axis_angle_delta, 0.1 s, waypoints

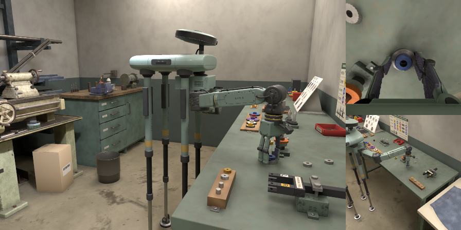R 572 -493 880, 0 0 -100, -68 -73 0, 57. Base. Camera 560 -1507 1241, -36 91 -20, 93 36 0

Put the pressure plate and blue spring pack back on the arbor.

position: 0.0 0.0 3.0; gripper: 4.7
base: 0.0 0.0 0.0
